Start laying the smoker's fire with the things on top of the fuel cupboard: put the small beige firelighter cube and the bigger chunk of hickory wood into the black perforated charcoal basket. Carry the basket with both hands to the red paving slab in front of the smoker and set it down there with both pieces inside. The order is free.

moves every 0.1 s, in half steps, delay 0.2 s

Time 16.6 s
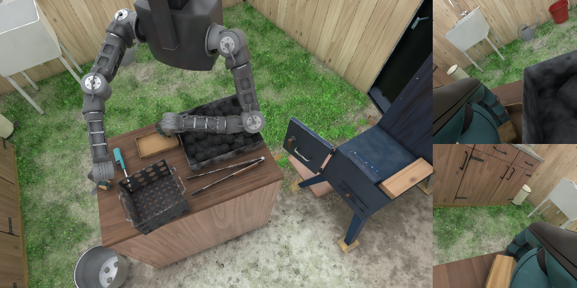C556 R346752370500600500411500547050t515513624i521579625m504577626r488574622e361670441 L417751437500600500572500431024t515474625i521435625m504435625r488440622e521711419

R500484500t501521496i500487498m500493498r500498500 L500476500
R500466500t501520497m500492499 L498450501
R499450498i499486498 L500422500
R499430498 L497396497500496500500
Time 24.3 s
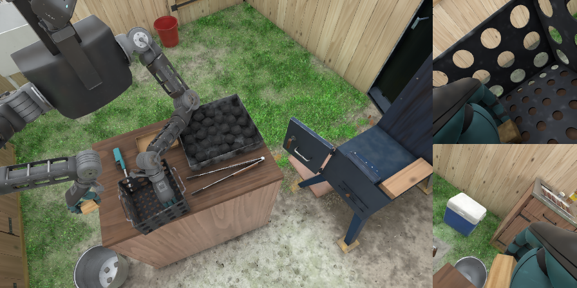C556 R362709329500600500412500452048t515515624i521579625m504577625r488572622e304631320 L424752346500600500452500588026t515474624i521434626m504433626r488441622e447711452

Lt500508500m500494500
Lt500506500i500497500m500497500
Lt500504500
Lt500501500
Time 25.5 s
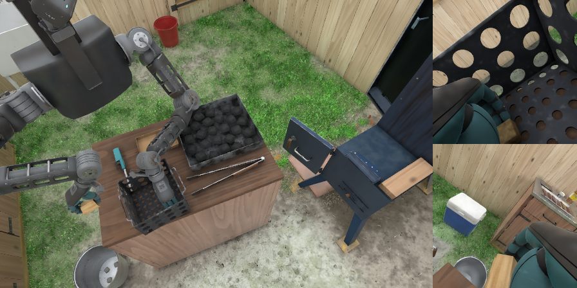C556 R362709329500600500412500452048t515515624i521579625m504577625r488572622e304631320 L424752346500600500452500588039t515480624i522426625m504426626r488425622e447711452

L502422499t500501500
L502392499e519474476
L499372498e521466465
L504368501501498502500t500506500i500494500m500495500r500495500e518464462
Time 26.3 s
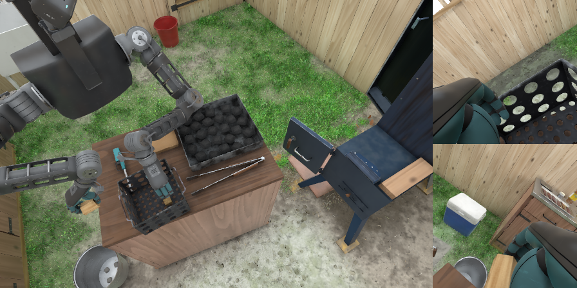C556 R362709329500600500412500452048t515515624i521579625m504577625r488572622e304631320 L427715348494600498442498581056t515488624i521418626m504417626r488417622e454702444

R516500509 L548494538499444526500e496520525
R535500519 L548496538499444526500
R566500535e584482501 L550496539499446526500
R592500547e617474511 L550496539499446526500
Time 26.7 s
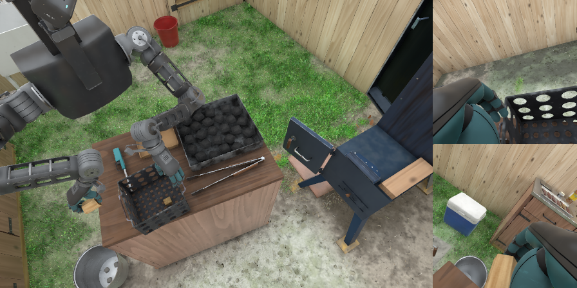C556 R364709330500600500412500452048t515515624i521579625m504577625r488572622e306631320 L435711355480598493419488558059t515491624i521416626m504416626r488416622e454703447

R611500558e633478520 L550498539498446524500
R616500562e636474535 L550498539498444524500e500514523
R616502562e631482544 L546498539496444525500e533488533
R613510559e619500546 L547496540497444527500e558470541
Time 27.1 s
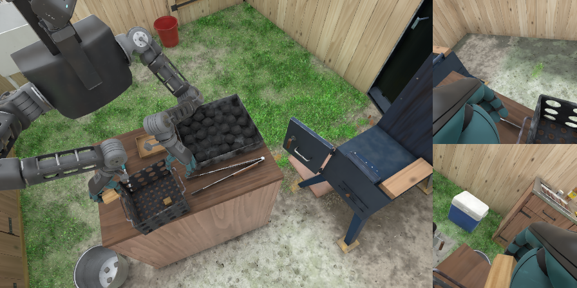C556 R383709340499600500412499452048t515515624i521579625m504577625r488572622e327627322 L444710362468593481407472524060t515491624i521416626m504416626r488416622e452707452

R593540549 L549496540499446526500e559464544
R564570534 L549496540499446526500e546470545
R530594517t502521496i500487499m501492498r499501500e545568511 L543498537498448524500e535478543
R510602505501500497500e524574502 L538498535497452522500e527484539
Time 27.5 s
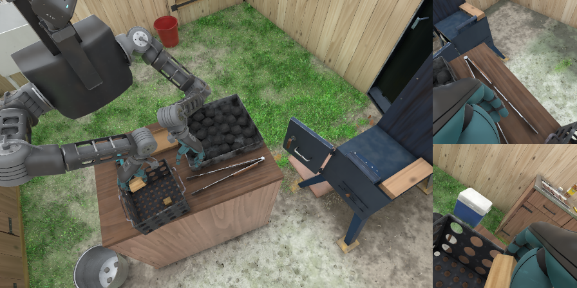C556 R403714351499600500412499452048t515515624i521579625m504577625r488572622e351627331 L454709370462586465411456488060t515491624i521416626m504416626r488415622e461703460

R502604499 L530498525498462518500e522484532
R499602498 L521498516498474513500e520482525
R500594500 L512498509e514488514
R500580500e512560509
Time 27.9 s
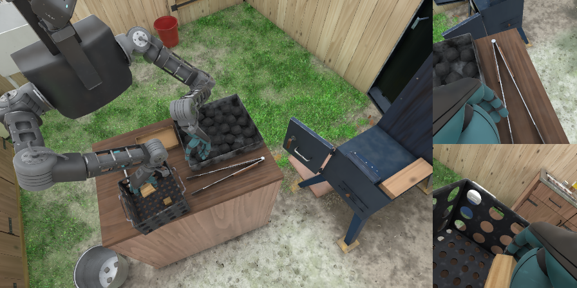C556 R406735352500600500412500453048t515515624i521579626m505577625r487573622e359641333 L461708375463580452426444463060t515491624i521416626m504416626r488415622e467700468

R499556498e498552501 L498500501500500500500
R497536499t501516498i500491499m500494499r501500500e496540499
R499516498t500505500i500497500m500498500r501500500
Rt500499500i500501500m500501500r500501500
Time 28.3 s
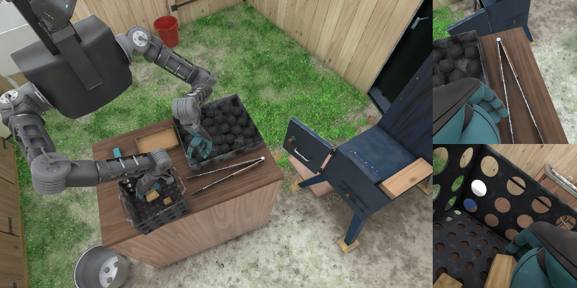C556 R406751352500600500412500452048t515515624i521579626m505577625r487573622e361655335 L462708376463579451428442461060t515491624i521416626m504416626r488415622e468698470

R500504500t500497500i500503500m500503500r499504500
Rt500495500i500505500m500505500r499506500
Rt500494500i500507500m500507500r500512500
Rt500496500i500503500m500505500
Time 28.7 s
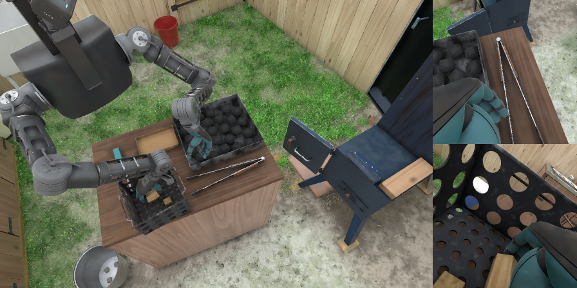C556 R406751352500600500412500452055t515512625i521582626m505581626r487576622e361655335 L462708376463579451428442461060t515491624i521416626m504416626r488415622e468698470

Rm500502500
Rt500501500
Rt500501500
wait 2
R500484500
R500464500
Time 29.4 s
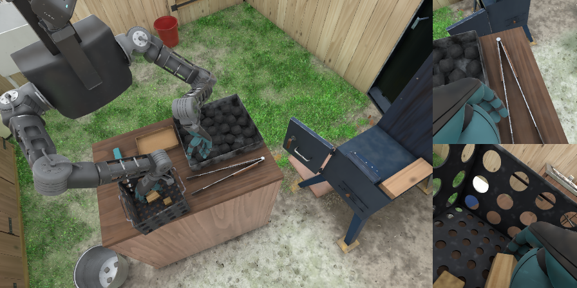C556 R406751352500600500412500452061t515509625i521585626m504585626r487586622e361655335 L462708376463579451428442461060t515491624i521416626m504416626r488415622e468698470

R500436500
R500414500
R500394500
R497386499500500500500i500501500r501499500 L497502499
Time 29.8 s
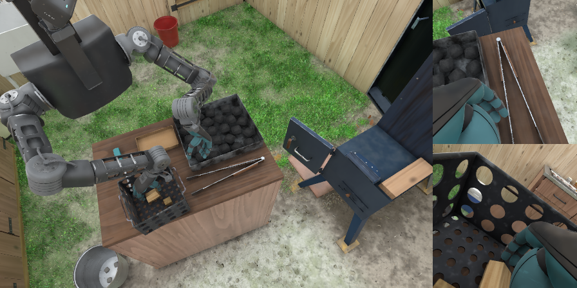C556 R406742352500600500412500452061t515509625i521585626m504585626r487586622e359651333 L462708376463579451428442461060t515491624i521416626m504416626r488415622e468698470

R488384491500500494500t500505500i500499500m500498500e464410488 L484506491e504494494
R474394482501502485500t500501500m500499500e440406482 L463512481e510486486
R450430463504504471500t500504500m500499500e390432461 L439518467e512476474
R429468447506506457500t500498500m500501500 L421524459e509474461
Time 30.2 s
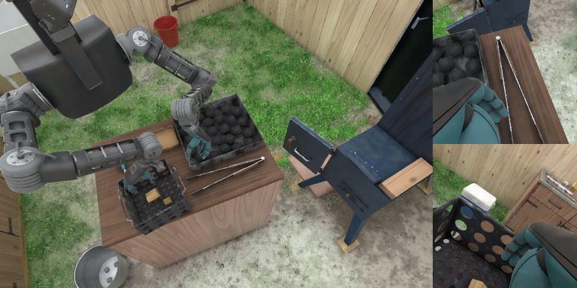C556 R405719351504600500412503452059t515511625i521585626m504584626r488585622e354637330 L460709375463579451428442461060t515491624i521416626m504416626r488415622e468698469

R416494439505506449500 L427524463500500500500e500484460
R417504443504506447500 L448518474e492498467
R426510448506506451500e306540488 L474510488
R434510454506504457500
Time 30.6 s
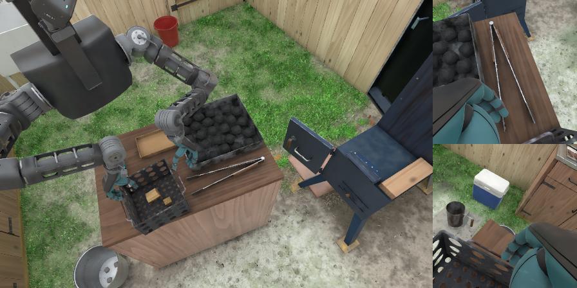C556 R390713340538592503417536457060t515510625i521584626m504585626r488585622e316629320 L445714367464579451428443461060t515491624i521416626m504416626r488415622e469694461

R448506464503504467500 L498500501
R466504476503504478500
R484502487500502489500
L502500499
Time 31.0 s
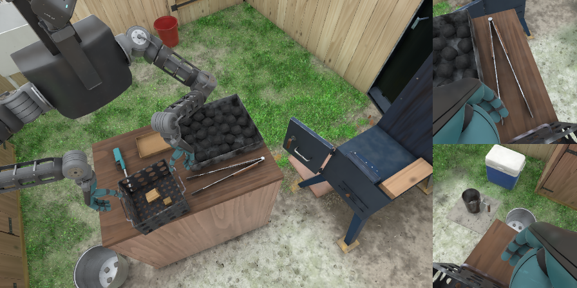C556 R381714333559581504427555460060t515510625i521584626m504585626r488585622e291636322 L444714367464579451428442461060t515491624i521416626m504416626r488415622e469694461

hold
hold
R507510502 L495510493
R514520503 L491520488
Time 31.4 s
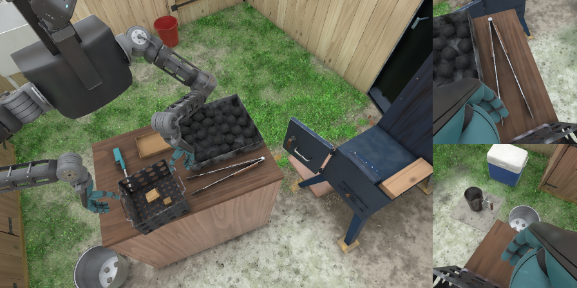C556 R380714332561579504428557460060t515510625i521584626m504585626r488585622e285638323 L444714367464579451428443461060t515491624i521416626m504416626r488415622e469694460

R523532504 L485530482
R527538505500502500500 L484534478
R527536503 L484536478
R524530502t500504500i500496500m500495500r500495500 L487530481t500494500i500504500m500505500r500505500
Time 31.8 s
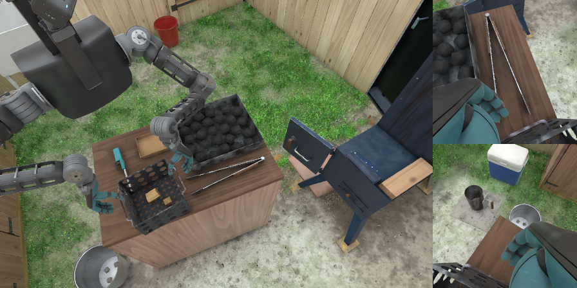C556 R383718332561579504428557460060t515510625i521584626m504585626r488585622e289639322 L442718364464579451428443461060t515491624i521416626m504416626r488415622e468695459

R520526501 L490524484
R516522503t500504500m500495500r500495500 L491520488t500494500i500504500m500505500r500505500
R509512501t500504500i500495500m499496500r500496500 L493512494m500501500r500504500
R504504501t500502500i500498500m499499500 L497504497t501489499i500507499m500504499
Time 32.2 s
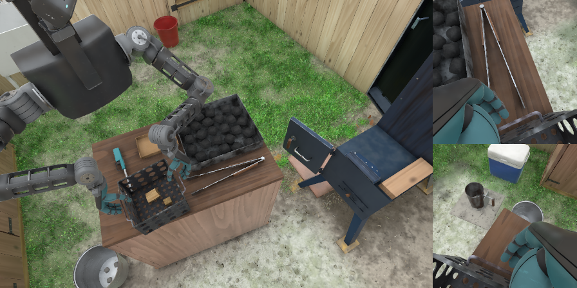C556 R388725333561579503428557461053t515513625i521581626m505580626r488581622e297640320 L439724361464579451428443461051t515486624i521420626m504420626r488420622e465697457

Rt501512498i500493499m500496499 Lt500497500i500503500m500502500
R500500500t500503499i500497499m500498499r500494500 Lt501490498i500507499m500505499r500506500
Rt501513498i500491499m500494499r500493500 Lt499498500i500504500m500505500
Rt499501501i500496500m500496500 Li500505500m500505500r500505500
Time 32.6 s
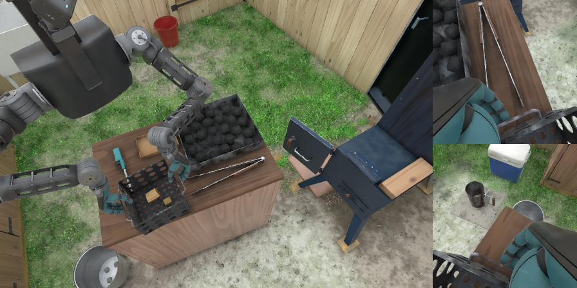C556 R388726333561579503428557461041t515520624i521576625m504577625r488577622e299641319 L439725360464579451428443461040t515479624i521424625m504423625r488423622e464698456

Rt500501501i500496501m500496501r500494500 Lt499500501i500504500m500504500r500506500
Rt499500501i500502500m500496500r500494500 Lt500498501i500499500m500505500r500505500
Rt500503500m500496500r500494500 L500500500t500497500m500505500r500506500
Rt500504500m500495500r500494500 Lt500496500m500505500r500506500
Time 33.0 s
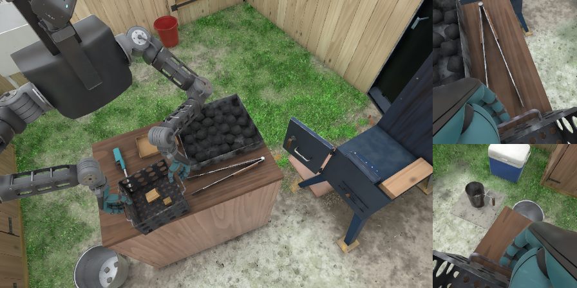C556 R388726333561579503428557461033t515523624i521572626m504571625r488568622e299641319 L439725360464579451428443461032t515476624i521429625m504430625r488432622e464698456

Rt500504500m500496500r500499499 Lt500495500m500499500r500501500
Rt500504500i500501500m501500500 Lr500499499
Rt500504500m500501500 Lt500496500
Rt500504500 L500500500502500499500t500496500
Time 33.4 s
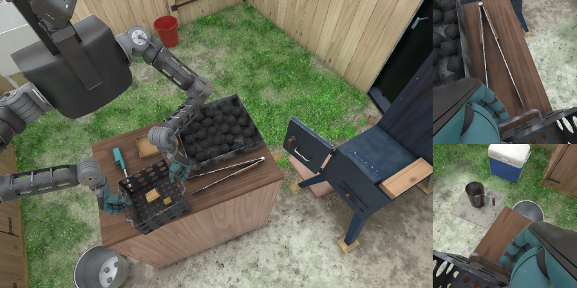C556 R388726333561579503428557461028t515528624i521573625m504568625r488566622e299641319 L439726360464579451428442461027t515471624i521427625m504431626r487434622e464698456

Rt500503500 Lt500496500
Rt500504500 Lt500494498i500503499m500502499
Rt501509497i500495499m500496499 Lt501484494i500509498m500505498r500502500
Rt502521492i499488498m500493498r500497499 Lt503476490i500514497m500508497r500503499
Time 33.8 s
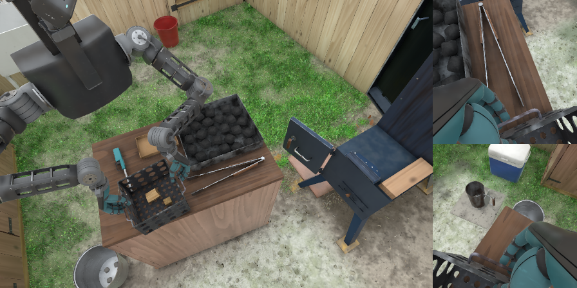C556 R388726333561579503428557461025t515531624i521574625m504569625r488567622e299641319 L438726360464579451428443461025t515469625i521427625m504430625r487432622e464698456

Rt504532485i499482495m500489496r500495499 Lt503475490i500514497m500508498r500504499
Rt503530486 Lt503474489i500516496m500507498r501505499
Ri500483496r500495499 Lt503472487i499518495m500507498
Rt503526488i500482495r500495499
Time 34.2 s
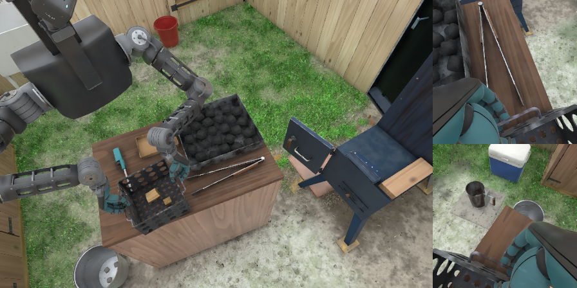C556 R389726333561579503428557461016t515536623i521571624m504565625r488565621e299641319 L438726360464579451428443461018t516465623i521430625m504434624r487434621e464698455

Lt503472487r500504499
Rr500497499 Lr500504499
R494494496r500499500 L509494501i500518495r500504499
R493484494 L509482501
R495470493 L509468501
